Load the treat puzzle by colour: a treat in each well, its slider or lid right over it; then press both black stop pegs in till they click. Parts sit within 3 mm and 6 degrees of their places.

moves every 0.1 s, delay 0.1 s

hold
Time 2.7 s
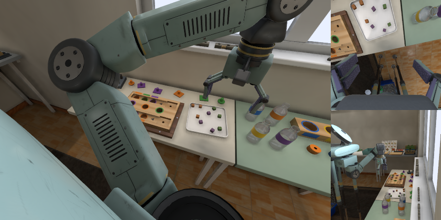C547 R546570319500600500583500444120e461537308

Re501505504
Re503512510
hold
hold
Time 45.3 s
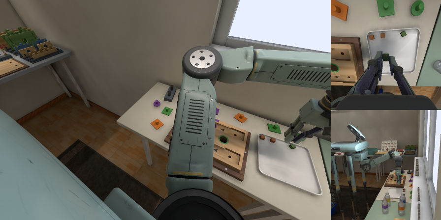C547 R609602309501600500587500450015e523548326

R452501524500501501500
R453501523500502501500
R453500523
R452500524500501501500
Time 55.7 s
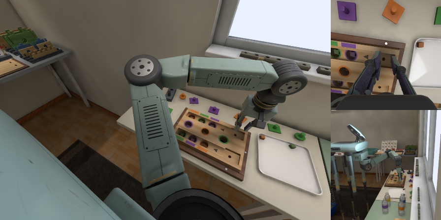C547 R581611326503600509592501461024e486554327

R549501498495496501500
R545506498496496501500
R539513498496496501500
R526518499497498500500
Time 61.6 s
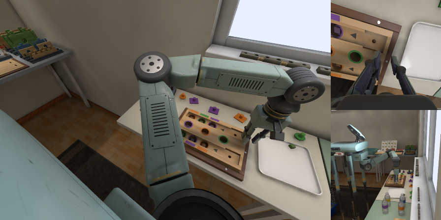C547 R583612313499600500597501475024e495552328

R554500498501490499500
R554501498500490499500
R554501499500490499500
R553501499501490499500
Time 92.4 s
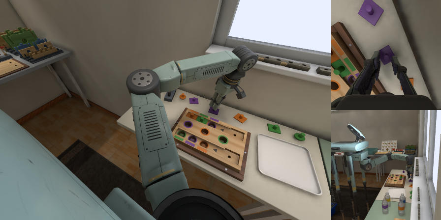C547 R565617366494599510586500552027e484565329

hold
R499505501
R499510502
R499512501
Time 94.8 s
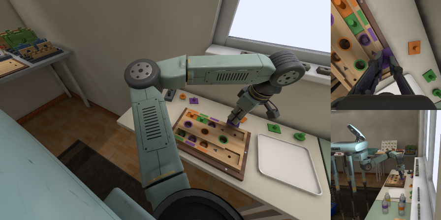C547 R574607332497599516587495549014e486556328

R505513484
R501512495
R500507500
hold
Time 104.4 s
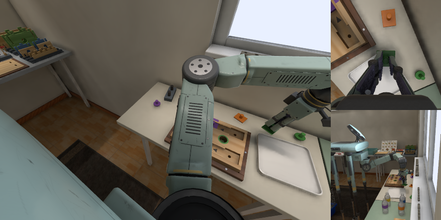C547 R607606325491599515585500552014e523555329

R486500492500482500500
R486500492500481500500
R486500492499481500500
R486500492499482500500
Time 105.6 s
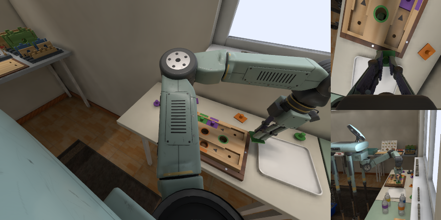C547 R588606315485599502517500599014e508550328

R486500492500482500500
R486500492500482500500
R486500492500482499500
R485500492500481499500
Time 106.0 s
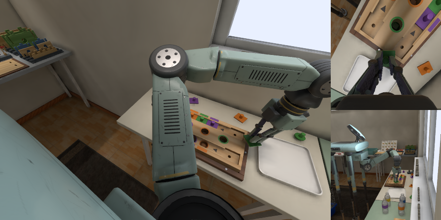C547 R582606311485599499489500599014e501547327

R485500492499481500500
R486500492499481500500
R487500492500482500500e484502498
R486500492500482500500e484513502
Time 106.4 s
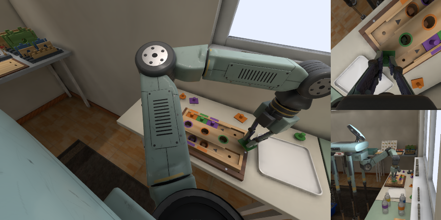C547 R575606308487599494461500592014e493545325

R485500492500482500500e482511501
R486500493500482500500
R486500492500481500500
R486500492500481500500
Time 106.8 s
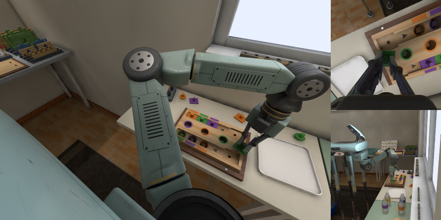C547 R569606305490599492438500578014e486548325

R488500493500482500500e484503496
R491501495500483500500e487513501
R491506495500487500500e488512500
R491511495500492500500e489507498
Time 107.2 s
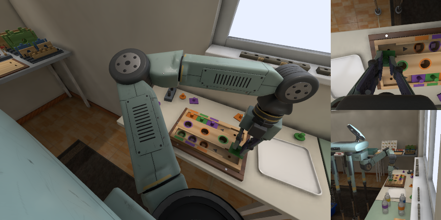C547 R564607302493599490419500558014e479549323

R494513497500496500500
R498511499
hold
R500502500
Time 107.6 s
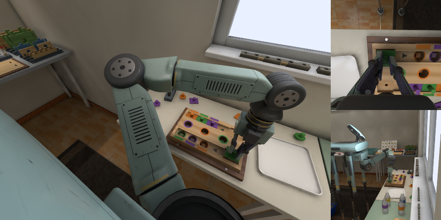C547 R561611300494599489414500552014e476551323

hold
hold
R500503500
R500505499
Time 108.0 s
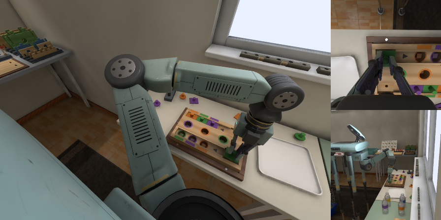C547 R561612300494599489414500552014e476551323

R499504498
R499502498499501501500
R500502500497501502500
R501503501494500503500
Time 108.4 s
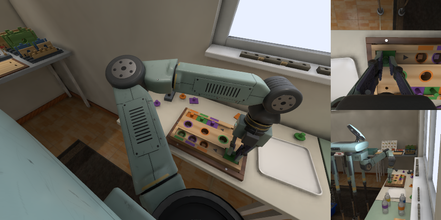C547 R561613300493599488415500552014e476552323

R501505501495500503500
R500505501
R500505500
R499504501
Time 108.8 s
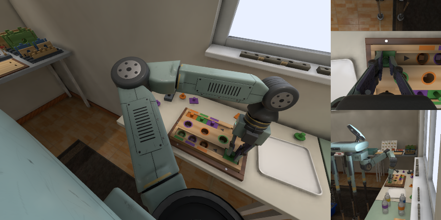C547 R561615300490598483415500552014e478554325

R497502502
R495501503
R496501503
R498501501
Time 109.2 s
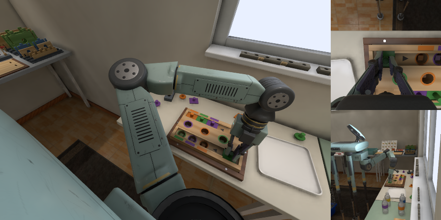C547 R560616301490598483415500552014e477554324

hold
hold
R485501509
R470501518
R461500522
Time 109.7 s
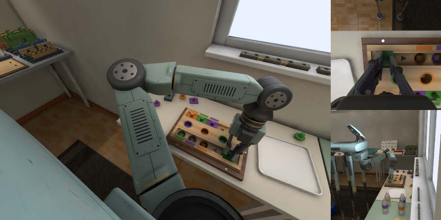C547 R557616303490598483415500553014e474555323

R458500524
R458500524
R458500524
R459499524e470510478
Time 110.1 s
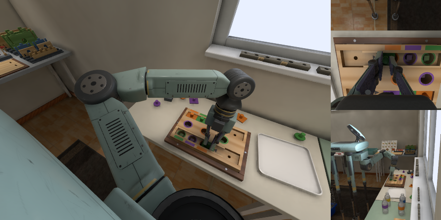C547 R540616313491598483415501552014e456558314

R460499523e474500476
R464500521e479487475
R471500517e485488480
R480500511
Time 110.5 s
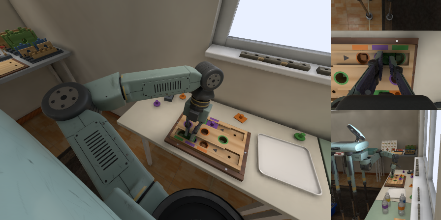C547 R523616323490598483415501552014e444558304

R487500507
R493500504
hold
hold
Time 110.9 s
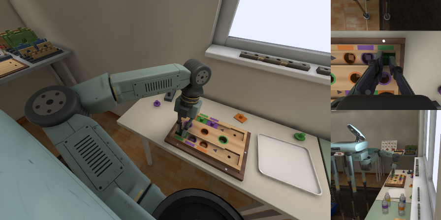C547 R517616327490598483415501552013e441558300

R500500500500500501510
R500500500500500501509
hold
hold
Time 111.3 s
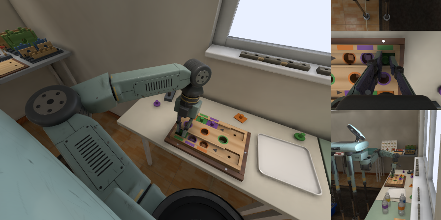C547 R517616327490598483415500552021e441558300

hold
hold
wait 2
R500491500500500500505
R500483501500499500500
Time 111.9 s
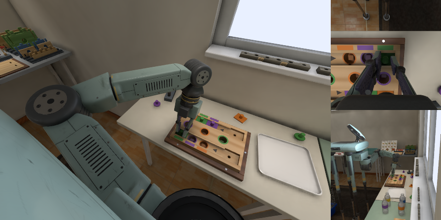C547 R517616327489598483415500552023e441558301

R502481505500497500500
R504484509500494500500
R505490514500489500500
R506497516500484500500
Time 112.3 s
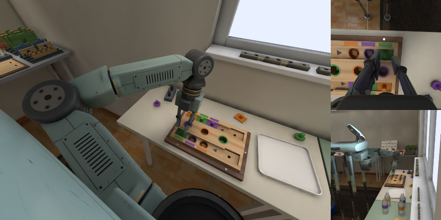C547 R518609329490598483412500548028e443554301

R507500518500482500500
R508500520500482500500
R507500521500482500500
R508500521500482500500
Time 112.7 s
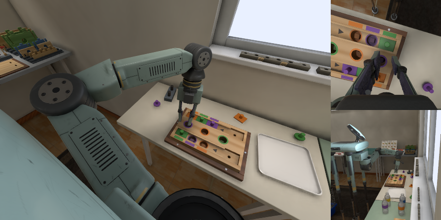C547 R521608337495598480403500525028e446552304

R508501521500481500500
R508500520500482500500
R508500520500482500500
R508500521500482500500
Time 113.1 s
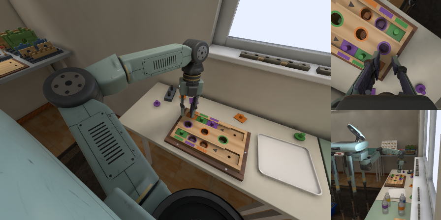C547 R525608346500598479400500497028e450551307

R508500521500482500500
R508500521501482500500
R508500521501482500500
R508500520500482499500
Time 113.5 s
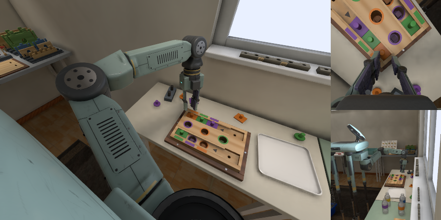C547 R528608355506598480405500470028e455550310

R508500521500482499500
R507500520500482500500
R508500521500482500500
R508500521501482500500
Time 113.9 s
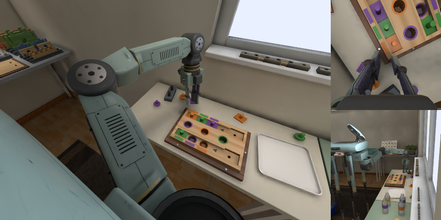C547 R532608364512598481416500445028e459550313

R507500521501482500500
R508500521500482500500
R508500520500482500500
R508500520500482499500
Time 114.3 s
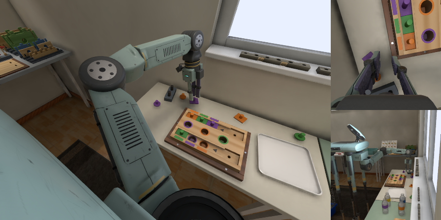C547 R536608373516598485434499425028e464549316

R506500517501482499500
R505503513500482500500
R505507514500485500500
R506512516500489500500
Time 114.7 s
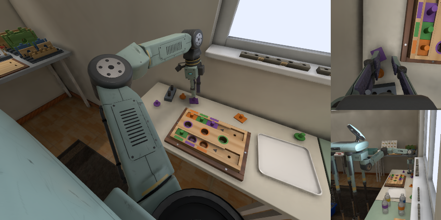C547 R539609380520597490457500410028e467549318

R505518512501494500500
R503520507
R501513503
R500505501
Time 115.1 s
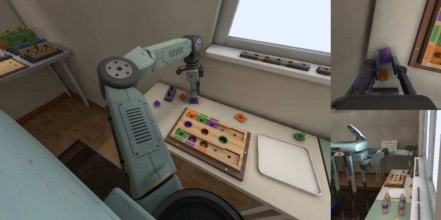C547 R541615386521597492467500406028e470552321

hold
hold
R500509500
R501517500
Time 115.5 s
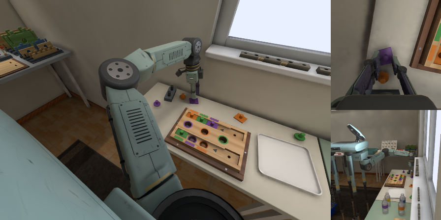C547 R541617386521597493467500406028e470553321

R501515500
R500507499500499500480
R500502499
R500501500500500500500
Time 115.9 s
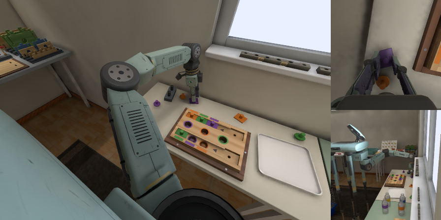C547 R541622386521597493467500406026e469555321

hold
hold
hold
R500495500
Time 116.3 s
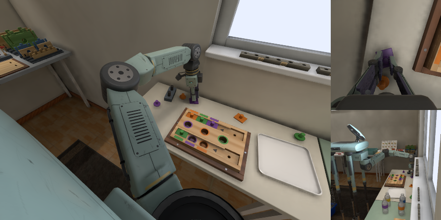C547 R541622386521597493467500406014e470555321

R500487499
R501473495
R503465488500501500500
R507468474500504500500e490491491
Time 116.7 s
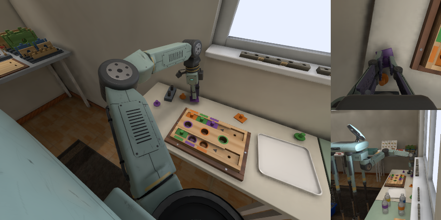C547 R541616385521597493467500405013e469552320

R509478462500507500500e483499490
R511489454501508500500e481500488
R512496449500509500500e480507490
R513500446500509500500e482508491
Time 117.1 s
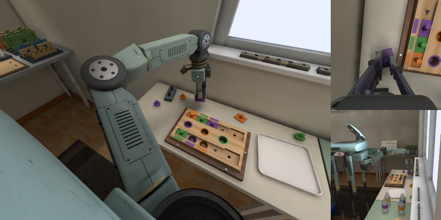C547 R545606370521598493460502409013e463549316

R513500447500509499500e486502491
R513500447500509499500e489497490
R513500448500509499500e492496492
R513501448500509500500e495495494
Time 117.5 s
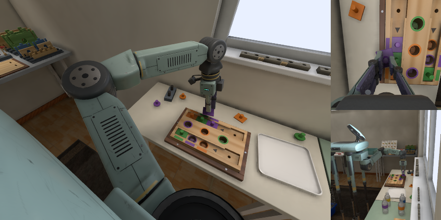C547 R550606347520598492448504415013e456550311

R513501447500508500500e496498496
R513500448500508499500e497511503
R514500447500509499500e500512506
R514500447500509499500e504503505
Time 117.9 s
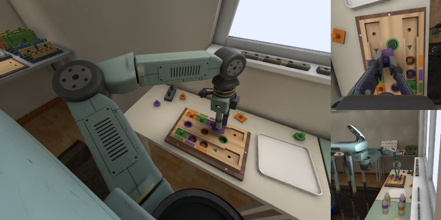C547 R554606324519598491438505422013e454550310

R513501450500508499500e507497504
R509506460500507499500e506498504
R506512473500505500500e505500505
R504513487e504503505
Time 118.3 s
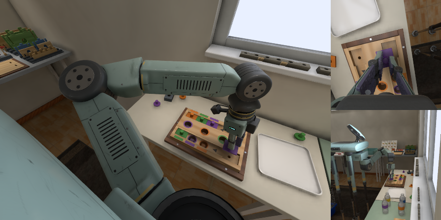C547 R559607304519598490429507430013e457549312

R502511496
R500506500
hold
R500500500
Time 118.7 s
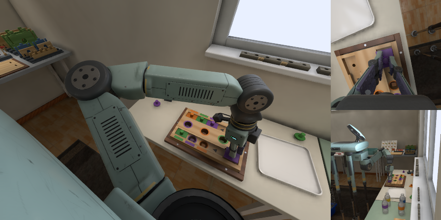C547 R560611300519598489428506431013e458550313

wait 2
R501501500
R501502500500499500500
R501503500
R500504499
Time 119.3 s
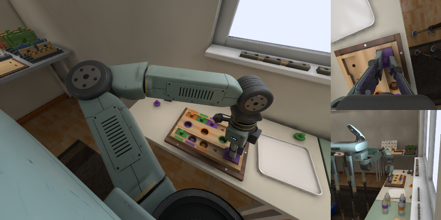C547 R560612300519598490428507431013e459550313

R500503499
R499502499
R500502500497500502500
R501503501494500504500
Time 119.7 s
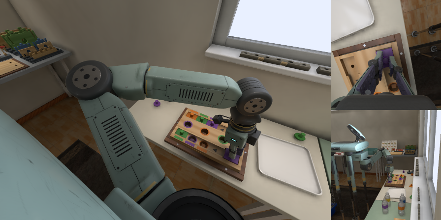C547 R560613300519598490428506431013e458551313

R501504501
R500505501499500501500
R500504500
R500504501
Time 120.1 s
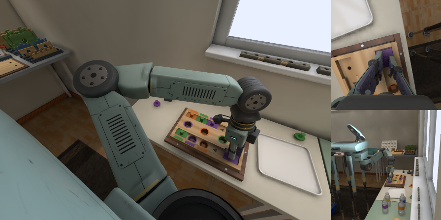C547 R560615300515598484428500430013e461551315

R497502502
R494500503
hold
hold
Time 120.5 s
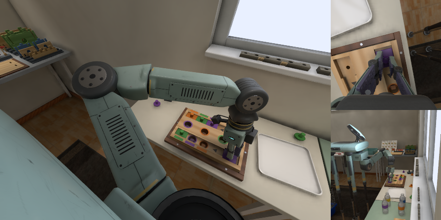C547 R559616301515598484428500430013e460552315

R500500501
hold
R497500502
R486500508
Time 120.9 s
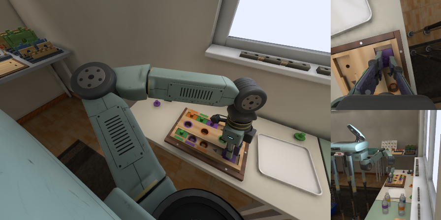C547 R559616301515598484428500431013e459552315

R473500515
R465500520
R461500523
R460500523e471514475
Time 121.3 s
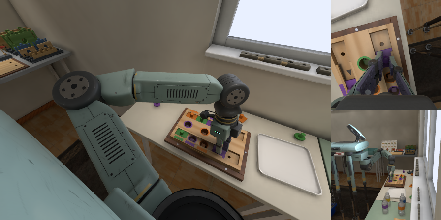C547 R551616306515598484428500430013e449555308

R461500523
R468500519
R475500515
R482500510
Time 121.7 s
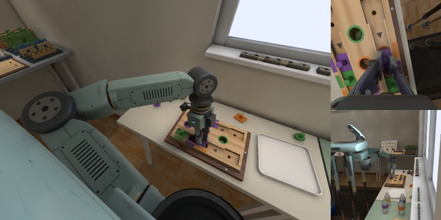C547 R533616317516597484428500430013e438561298

R488500507
R494500503
hold
R500500500
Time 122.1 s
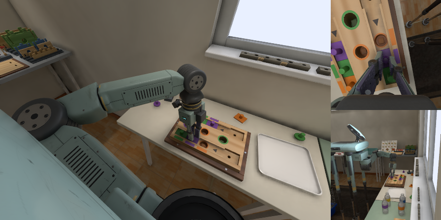C547 R527616320515598484428500430013e435562294

hold
R500500500500500500510
R500500500500500500509
hold
hold
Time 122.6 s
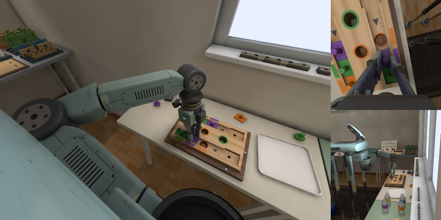C547 R527616321515598484428500430022e435562294

hold
hold
R500495500502500503505
R500489501505500505500
R500488501508500508500
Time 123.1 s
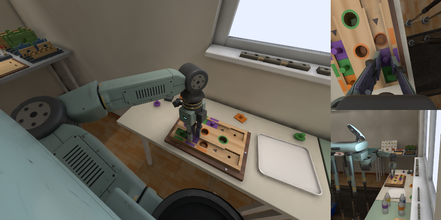C547 R527614321512598487428500430024e436560294

R499491501509500509500
R499493501508500508500
R500495500505500505500
R500498500503500503500
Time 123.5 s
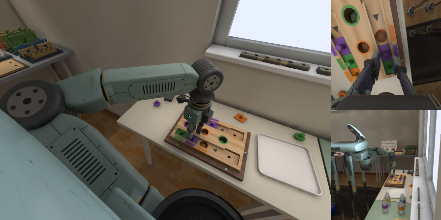C547 R527610321501600499428500430028e439551295

hold
hold
R500500500500520500500
R500500500500540500500e497523509
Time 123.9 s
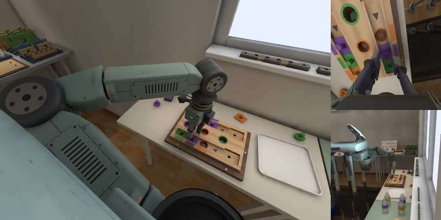C547 R527610321500600500426500433028e440549295

R500500500499548500500
R500500500499549500500
R500500500500548500500
R500500500500548500500
